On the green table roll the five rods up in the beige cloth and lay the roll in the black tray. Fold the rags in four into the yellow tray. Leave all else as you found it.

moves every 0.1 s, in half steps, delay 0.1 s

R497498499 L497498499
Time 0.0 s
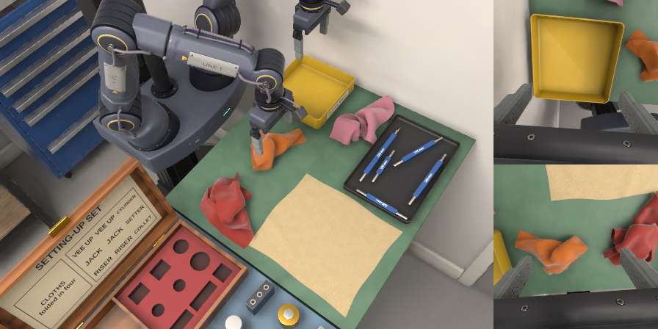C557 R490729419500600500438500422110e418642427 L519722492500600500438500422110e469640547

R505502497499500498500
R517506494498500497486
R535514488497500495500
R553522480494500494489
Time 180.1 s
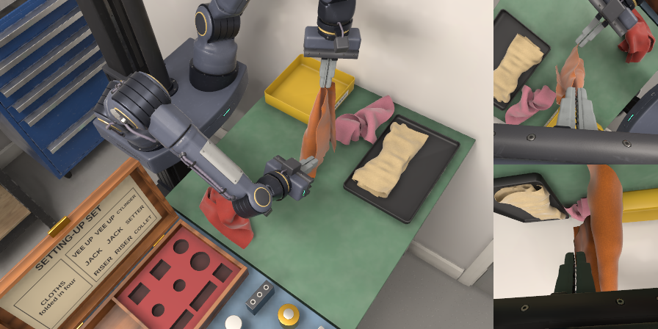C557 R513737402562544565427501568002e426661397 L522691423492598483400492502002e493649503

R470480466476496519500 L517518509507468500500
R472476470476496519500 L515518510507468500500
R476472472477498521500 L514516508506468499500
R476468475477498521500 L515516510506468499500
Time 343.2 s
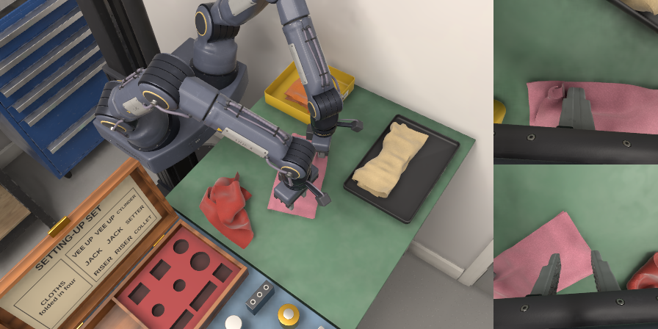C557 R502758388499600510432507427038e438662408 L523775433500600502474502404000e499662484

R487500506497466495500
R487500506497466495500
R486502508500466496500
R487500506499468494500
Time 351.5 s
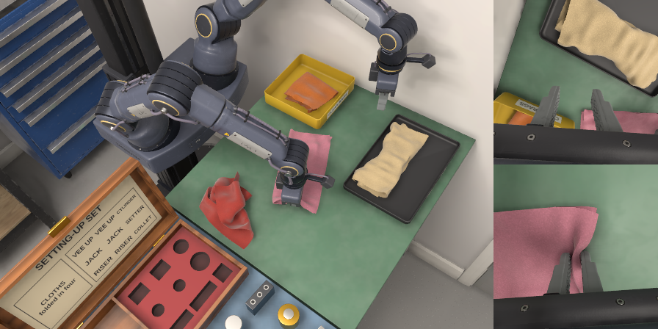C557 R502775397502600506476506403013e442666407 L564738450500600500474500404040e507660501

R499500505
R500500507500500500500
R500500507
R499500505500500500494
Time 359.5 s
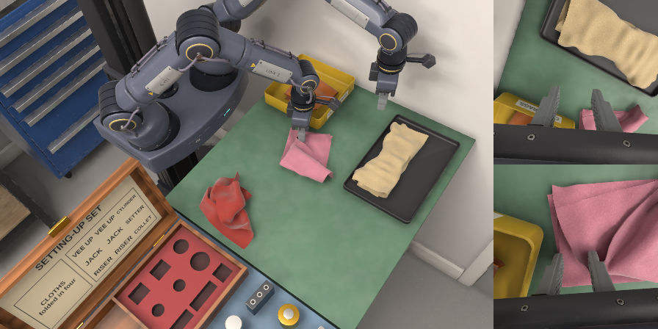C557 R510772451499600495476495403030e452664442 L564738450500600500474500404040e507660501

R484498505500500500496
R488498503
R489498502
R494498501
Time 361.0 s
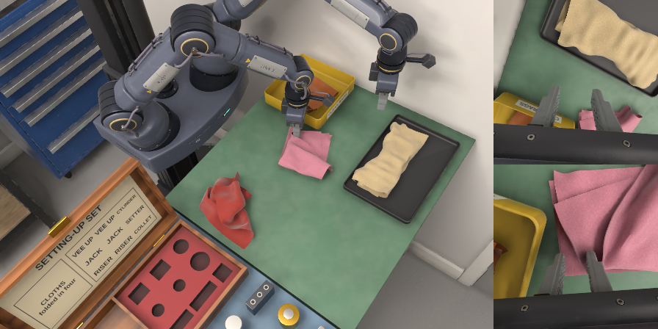C557 R507770454499600495477495403026e449661443 L564738450500600500474500404040e507660501

R499458498
R498452489502504499500
R494450471502510499500
R490450452502516499500
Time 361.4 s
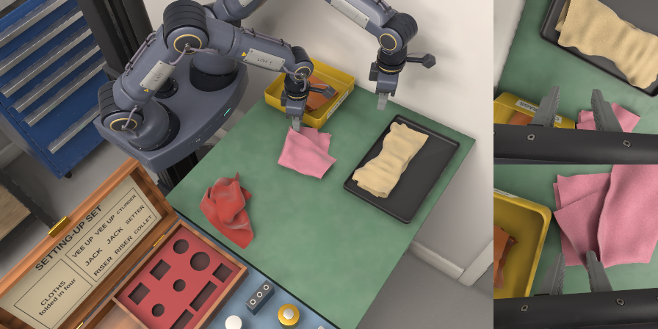C557 R507762454499600495476495403026e446657442 L564738450500600500474500404040e507660501

R488450435504522500500
R487450424504526500500
R485450418503526498500
R485450420503526498504
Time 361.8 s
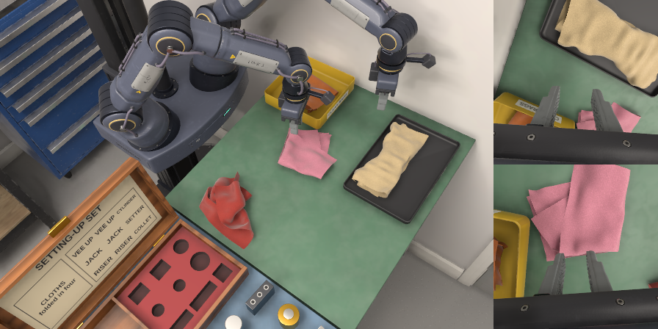C557 R505752441499600498462497408026e439652435 L564738450500600500474500404040e507660501

R483454417503528498500
R479462415502530499500
R473472416500530500500
R468482416500532500500
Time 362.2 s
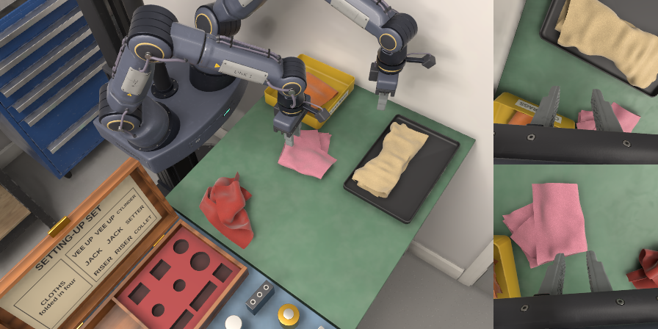C557 R502743425500600500445500417028e432649428 L564738450500600500474500404040e507660501

R465490416500532500500
R463492412500534500500
R464494414500534500500
R464494414500534500500
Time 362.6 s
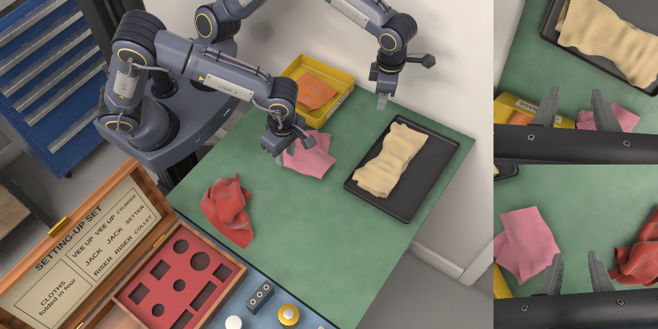C557 R495740405500600500425500434030e425647421 L564738449500600500474500404040e507660501

R463492412500534500500
R463492415500534500500
R463492415498536501500
R464494417498534501500
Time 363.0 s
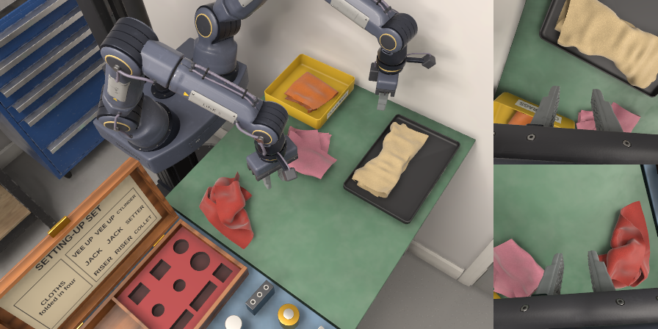C557 R488739387500600500411500454030e422647416 L564738449500600500474500404040e507660501

R466494417500532500500
R469494425500530500500
R476494445500522500500
R482496462500516500500
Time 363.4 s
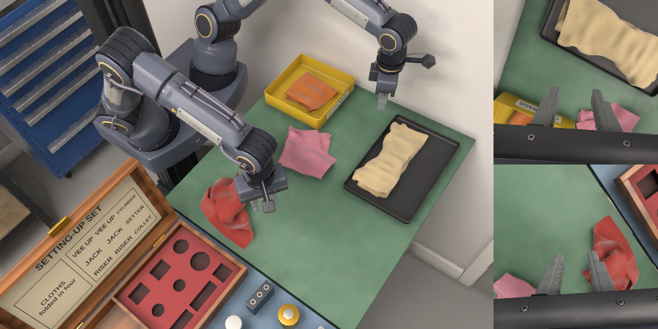C557 R482738373500600500404500473030e421649412 L564738449500600500474500404040e507660501

R490498480
hold
hold
hold
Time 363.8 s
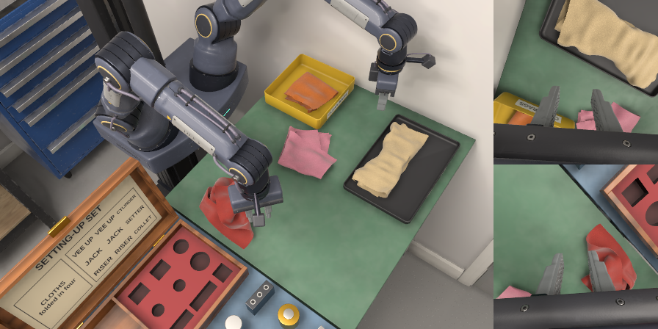C557 R480738367500600500402500480030e421649410 L564738449500600500474500404040e507660501

hold
L494500501500506500500
L488502503500510500500
L479504503500518500500
L472506503500526500500
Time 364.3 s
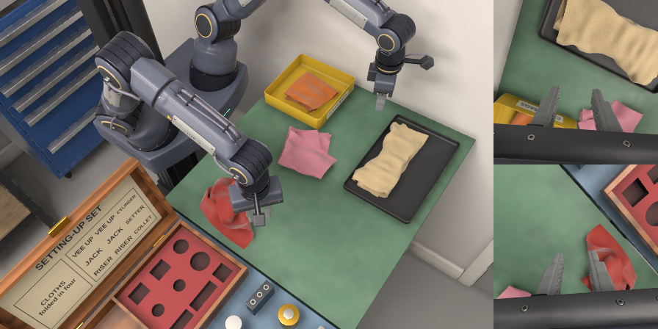C557 R480738367500600500402500480030e421649411 L562739450500600500469500405040e507660502

L466508502500532500500
L464508503500534500500
L464508503500534500500
L464510503500534500504
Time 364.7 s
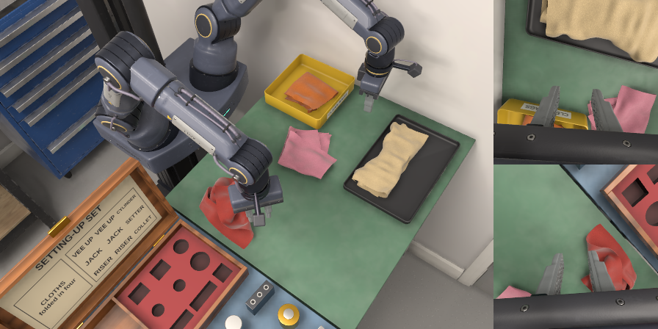C557 R480738367500600500402500480030e421649411 L556741450500600500449500414040e505657504

L464510503500532500500
L464510503500534500500
L464508503500534500500
L465508505500532500500
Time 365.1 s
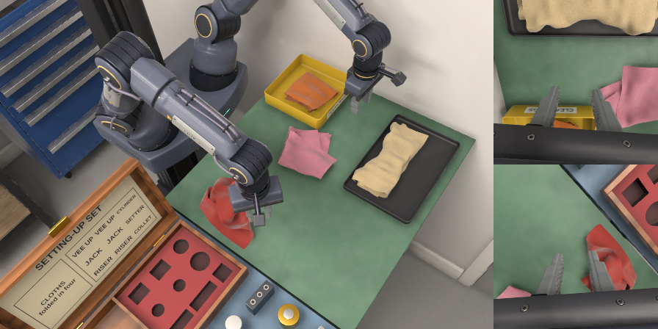C557 R480738367500600500402500480030e421649410 L549743450500600500430500429044e503655507

L465510505500534500500
L464510503500534500500
L464508503500534500500
L464508503500534500504
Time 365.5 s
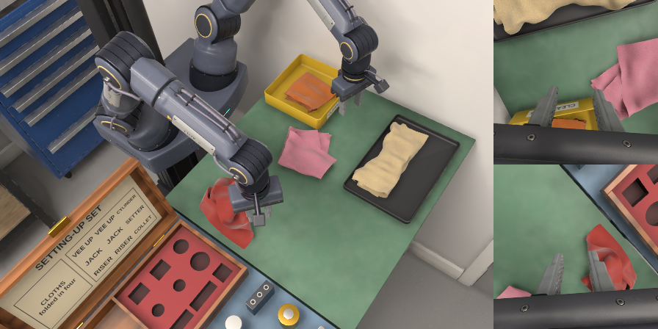C557 R480738367500600500402500480030e421649410 L541745451500600500413500450044e501653510

L464508503500534500500
L467510504500532500500
L464510503500532500500
L464510503500534500500
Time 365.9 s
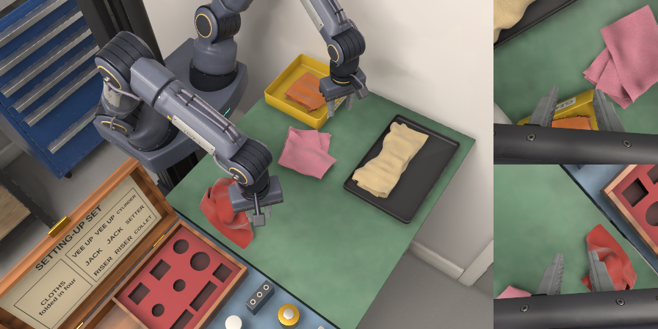C557 R480738367500600500402500480030e421649410 L535747451500600500405500469044e501652511

L464508503500534500500
L465510505500534500500
L465512505500532500500
L464516506500532500500
